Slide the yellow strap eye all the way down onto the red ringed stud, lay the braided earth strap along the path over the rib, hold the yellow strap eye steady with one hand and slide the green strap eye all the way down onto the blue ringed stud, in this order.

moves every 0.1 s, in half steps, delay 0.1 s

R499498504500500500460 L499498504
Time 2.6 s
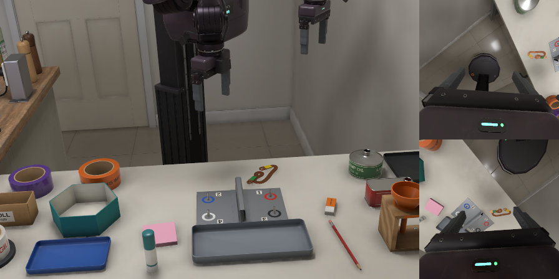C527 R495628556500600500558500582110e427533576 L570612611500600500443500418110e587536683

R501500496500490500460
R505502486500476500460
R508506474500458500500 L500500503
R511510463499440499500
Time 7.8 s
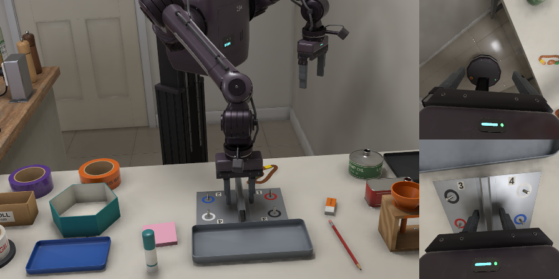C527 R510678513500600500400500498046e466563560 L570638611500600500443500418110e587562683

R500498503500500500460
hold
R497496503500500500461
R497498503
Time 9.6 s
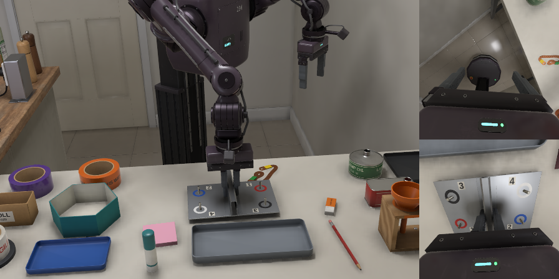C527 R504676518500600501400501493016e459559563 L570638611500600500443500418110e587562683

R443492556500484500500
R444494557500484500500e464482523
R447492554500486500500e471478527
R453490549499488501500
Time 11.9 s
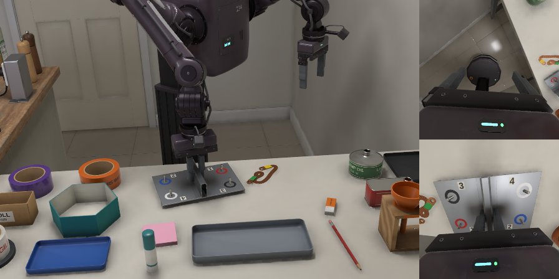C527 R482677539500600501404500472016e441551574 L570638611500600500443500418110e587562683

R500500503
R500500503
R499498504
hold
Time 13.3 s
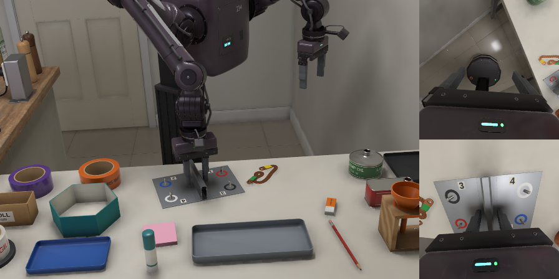C527 R482679539500600500404500472036e441553572 L570638611500600500443500418110e587562683

R500462503500498500487
R509448508500490500500
R519442512500480500500e492484520
R533460518500460500500e499496504
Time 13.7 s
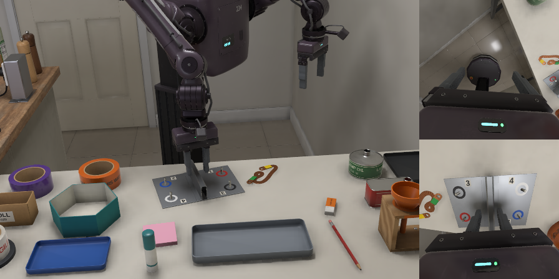C527 R483670540500600500406500467036e441549576 L570638611500600500443500418110e587562683

R546486522500440500500e508512483
R553500523499432501500e521514476
R557504525500430500500e539504480
R556504529500430500500e539504480
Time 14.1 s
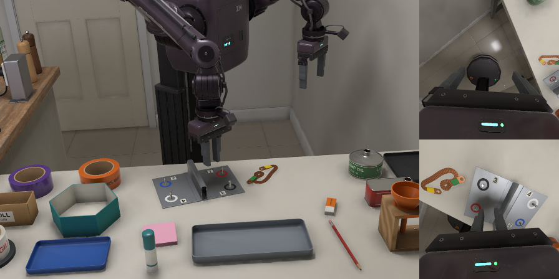C527 R494667544500600500430500429023e442549575 L570638611500600500443500418110e587562683

R556502529499430499500e534512477
R556502529499430499500e539508480
R556504526500432500500e542512477
R556504526500432500500e539518474
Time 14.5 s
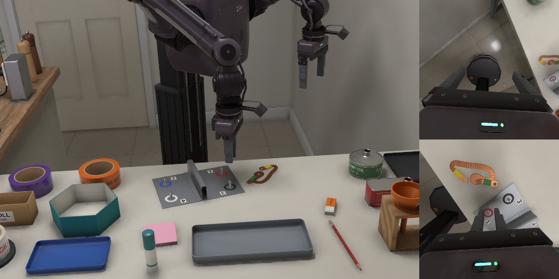C527 R507668550500600499478499402023e450550571 L570638611500600500443500418110e587562683

R556504526501432499500e541516478
R554508525501436499500e546516481
R551514525499444499500e548520480
R546526525499466499500e544532475
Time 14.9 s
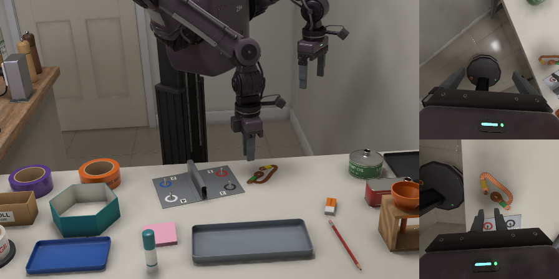C527 R519671555500600500528500404023e459554567 L570638611500600500443500418110e587562683

R540534519500488500500e544536475
R530532515
R520522511
R511512508
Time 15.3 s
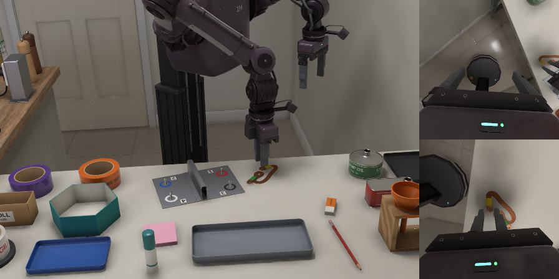C527 R527678559499600500538500407023e468560562 L570638611500600500443500418110e587562683

hold
hold
hold
hold
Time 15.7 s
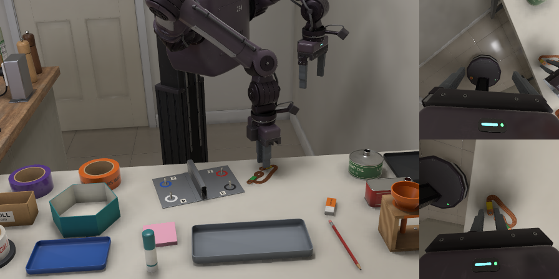C527 R528679559500600500538500407023e471560562 L570638611500600500443500418110e587562683

hold
R499498501
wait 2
R499498501
R499502501499498499500
R499506499499496499500
R499508499500496500500
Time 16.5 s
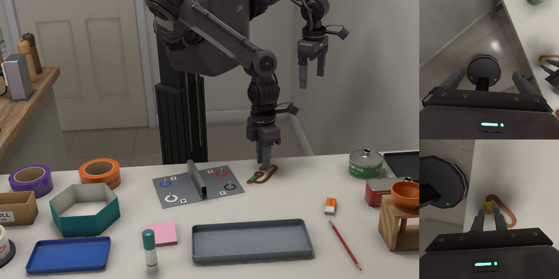C527 R528679559500600500538499408023e470560562 L570638611500600500443500418110e587562683

R500506500
R500508503
R500508503
R500508503
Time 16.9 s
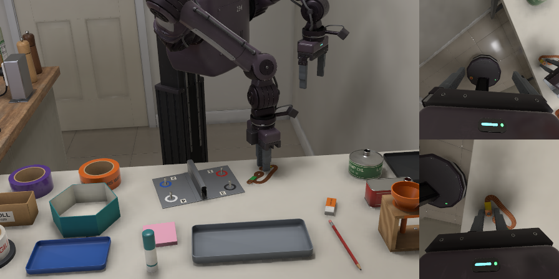C527 R528681558500600500540500408023e471561561 L570638611500600500443500418110e587562683

R500508503
R500498503
hold
hold
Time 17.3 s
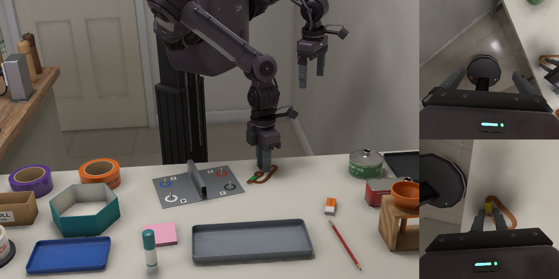C527 R528682559500600500540500408023e472562561 L570638611500600500443500418110e587562683

R497498503
hold
hold
R500500503
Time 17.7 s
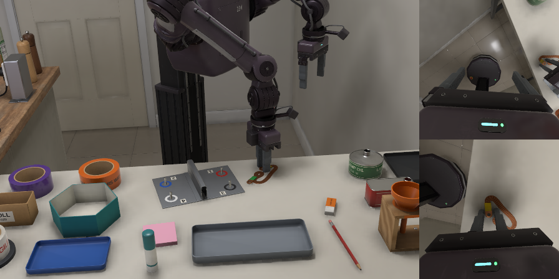C527 R528682558500600500540500408023e472562561 L570638611500600500443500418110e587562683

R500500503500498500477
hold
hold
hold
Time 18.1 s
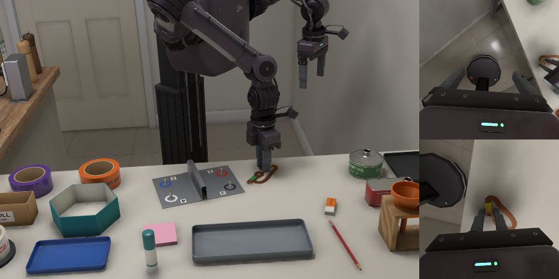C527 R528682559500600500541500409022e472562561 L570638611500600500443500418110e587562683

hold
hold
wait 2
R493488502500516500500
R486476500500532500500
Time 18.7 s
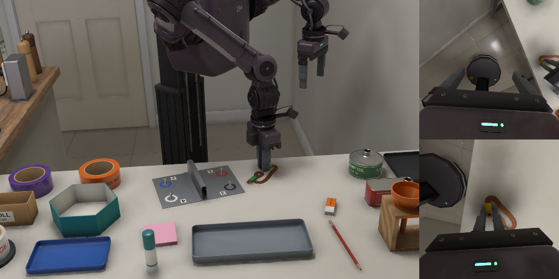C527 R528682558500600500539500408015e472562561 L570638611500600500443500418110e587562683

R477462497500548500500
R473454496500562500500
R479466499500568500500
R486484500500568500500
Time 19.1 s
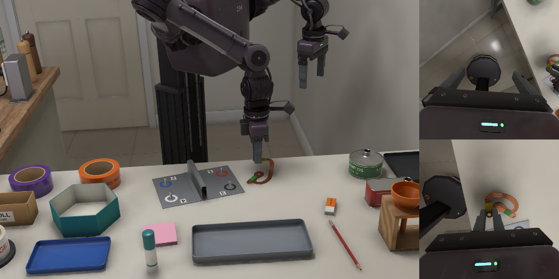C527 R524674557501600500499500400015e462561562 L570638611500600500443500418110e587562683

R492492500500568500500
R493492499499568501500
R490492499499568501500
R487492502500568500500
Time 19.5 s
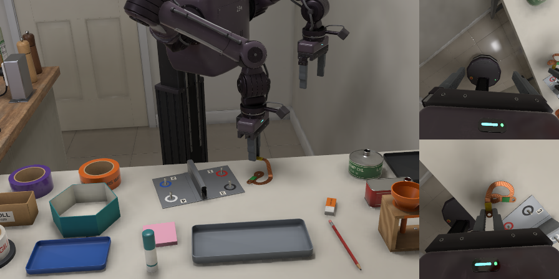C527 R521672557500600500448500414015e457563561 L570638611500600500443500418110e587562683

R487492502500568500500
R489494500500566500500
R490494499500566500500e487520493
R489494500500568500500
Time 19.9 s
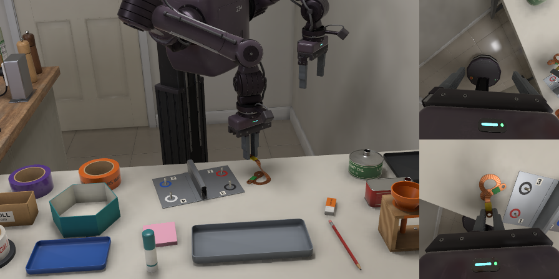C527 R519671556501600500413500452015e453566560 L570638611500600500443500418110e587562683

R480496497500568500500
R470494496500568500500
R450496491500568500500
R436502488499566501500e437532511
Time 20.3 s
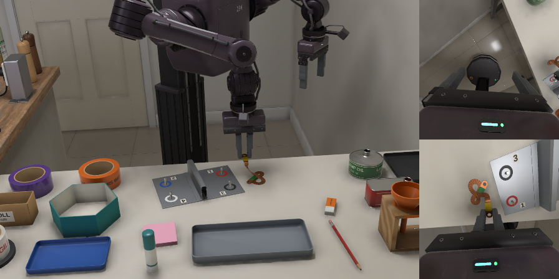C527 R514670555501600500400501503015e446571560 L570638611500600500443500418110e587562683

R436508491501554501500e448518516
R446512492501540501500e462504516
R460514495499522501500e479492513
R475514498e490492507
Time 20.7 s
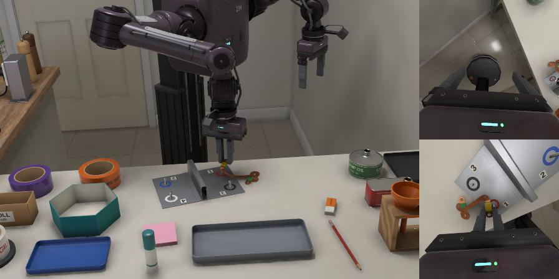C527 R501672552501600500408500539015e433577563 L570638611500600500443500418110e587562683

R483512497e494498503
R489506500
R493502502
hold
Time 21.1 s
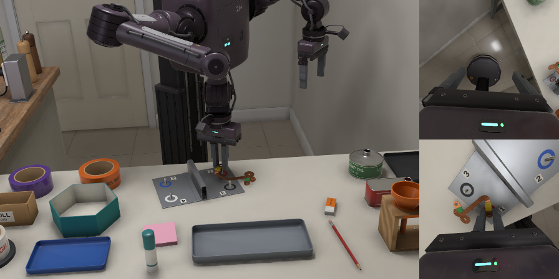C527 R498675552500600500408500540015e431576564 L570638611500600500443500418110e587562683

hold
hold
hold
hold
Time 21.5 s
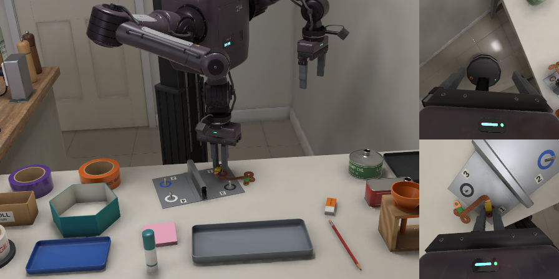C527 R498675551500600500408500540015e431576564 L570638611500600500443500418110e587562683

hold
hold
hold
hold
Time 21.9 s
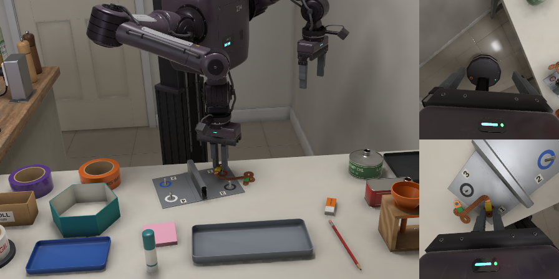C527 R498675551500600500408500540015e431576564 L570638611500600500443500418110e587562683

hold
hold
hold
hold
hold
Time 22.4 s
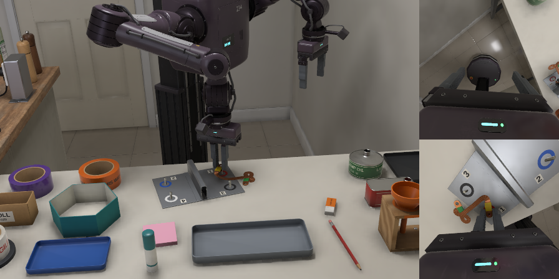C527 R498675551500600500408500540015e431576564 L570638611500600500443500418110e587562683

hold
hold
hold
hold
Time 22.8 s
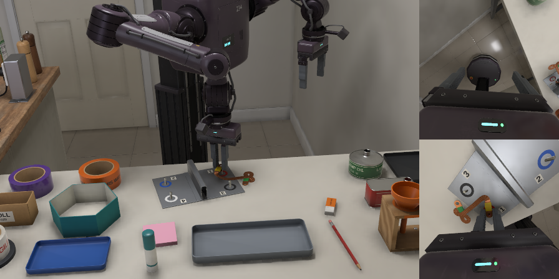C527 R498675551500600500408500540015e431576564 L570638611500600500443500418110e587562683

hold
hold
hold
hold
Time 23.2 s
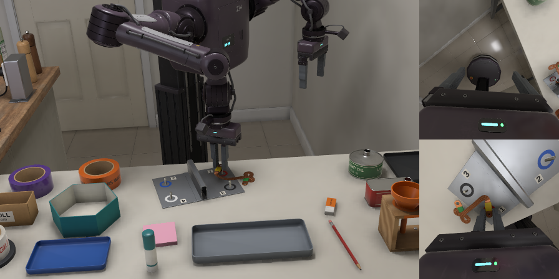C527 R498675551500600500408500540015e431576564 L570638611500600500443500418110e587562683

hold
hold
hold
hold
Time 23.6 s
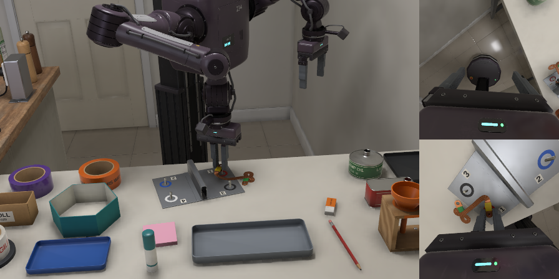C527 R498675551500600500408500540015e431576564 L570638611500600500443500418110e587562683

hold
hold
hold
hold
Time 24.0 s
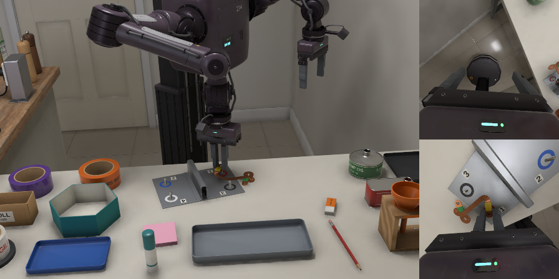C527 R498675551500600500408500540015e431576564 L570638611500600500443500418110e587562683

hold
hold
hold
hold
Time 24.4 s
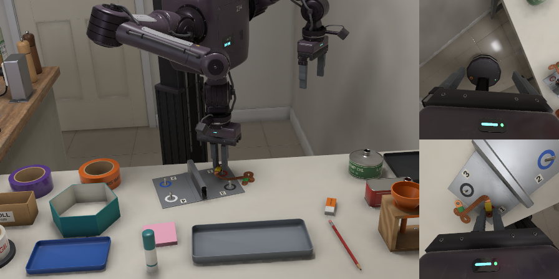C527 R498675551500600500408500540015e431576564 L570638611500600500443500418110e587562683

hold
hold
hold
hold
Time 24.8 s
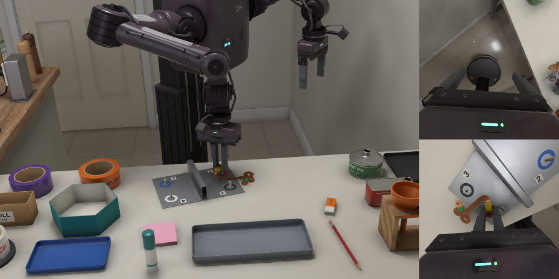C527 R498675551500600500408500540015e431576564 L570638611500600500443500418110e587562683

hold
hold
hold
hold
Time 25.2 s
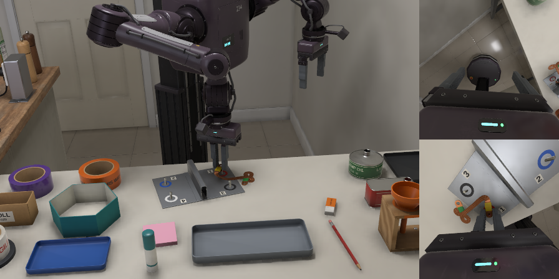C527 R498675551500600500408500540015e431576564 L570638611500600500443500418110e587562683

hold
hold
hold
hold
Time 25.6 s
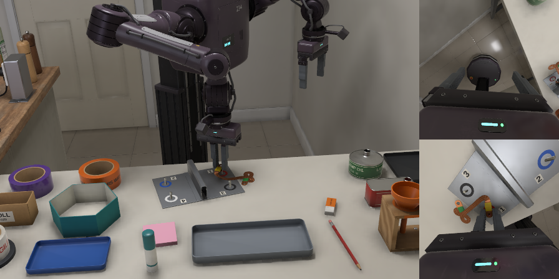C527 R498675551500600500408500540015e431576564 L570638611500600500443500418110e587562683

hold
hold
hold
hold
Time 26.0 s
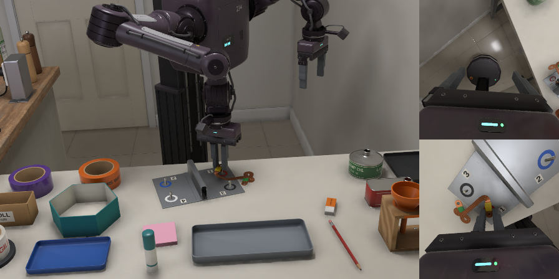C527 R498675551500600500408500540015e431576564 L570638611500600500443500418110e587562683

hold
R504478501500494500500
R511458500500488500500e514464505
R521438498500480500500e526440511
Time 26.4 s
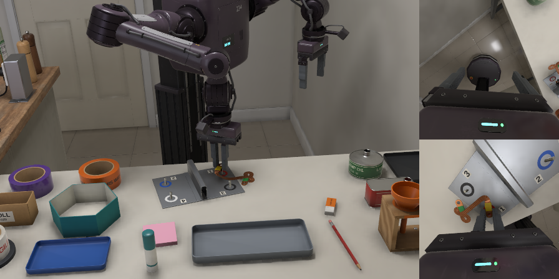C527 R498673551500600500408500538015e431575565 L570638611500600500443500418110e587562683

R531424497500472500500e530440512
R541416495500458500500e538442512
R551416494500446500500
R558418495500440500500
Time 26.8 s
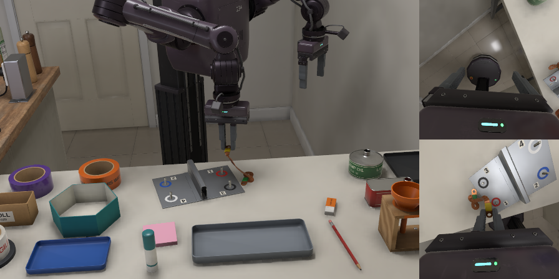C527 R505658550500600499401500516015e437562568 L570638611500600500443500418110e587562683

R562420496501438499500
R564420495501438499500e560452516
R562420493500438500500e562456519
R561422495499440499500e563458525
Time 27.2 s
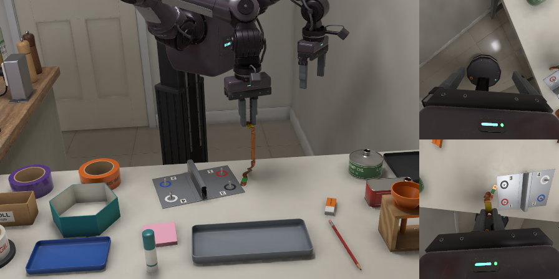C527 R519640548500600500405500469015e449550572 L570638611500600500443500418110e587562683

R559424496499442499500e561464523
R549434495500450500500e555476518
R538450498500460500500e545488508
R525466500500474500500e533494504
